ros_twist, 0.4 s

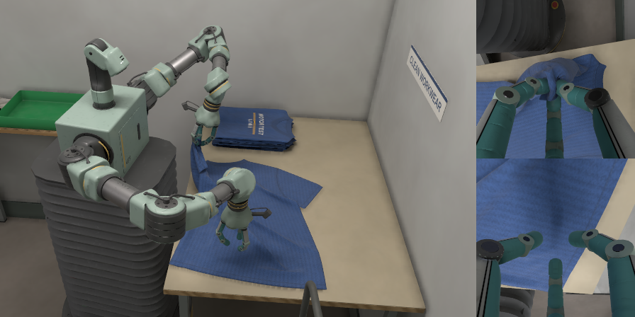R 487 -143 890, 0 0 -100, -24 -97 0, 35, tips 0 -25 146, 22 13 146, -22 12 146. L 258 237 980, -27 -4 -96, -48 87 9, 4, tips 0 6 147, 10 -8 147, -8 -7 147. Base. Camera 680 -1142 1936, -16 80 -58, 97 22 4

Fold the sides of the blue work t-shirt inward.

right_twist: {linear: {x: -0.087, y: -0.029, z: -0.007}, angular: {x: -0.02, y: 0.02, z: -0.61}}
right_gripper: {position: 0.035}
right_thumb: {thumb_x: 0.000, thumb_y: 0.000, thumb_z: 0.000}
right_index: {index_x: 0.000, index_y: 0.000, index_z: 0.000}
right_middle: {middle_x: 0.000, middle_y: 0.000, middle_z: 0.000}
left_twist: {linear: {x: 0.000, y: -0.001, z: 0.000}, angular: {x: 0.00, y: 0.00, z: 0.00}}
left_gripper: {position: 0.033}
left_thumb: {thumb_x: 0.000, thumb_y: 0.000, thumb_z: 0.000}
left_index: {index_x: 0.000, index_y: 0.000, index_z: 0.000}
left_middle: {middle_x: 0.000, middle_y: 0.000, middle_z: 0.000}
cmd_vel: {linear: {x: 0.000, y: 0.000}, angular: {z: 0.000}}
